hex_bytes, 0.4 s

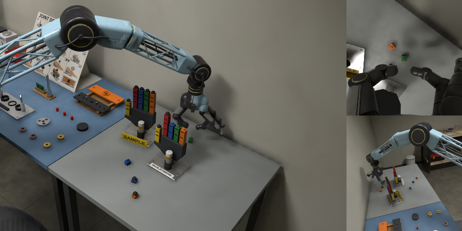R 148 943 1238, 2 100 -1, 99 -2 -16, 28, tips 0 -27 158, 30 125 157, 0 25 160, -30 125 157. Base. Camera 1022, 4 58 81, 100 -7 0

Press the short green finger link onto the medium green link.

80A7EE9DD7F0812813D05800800800800800800800800800800800800800800800
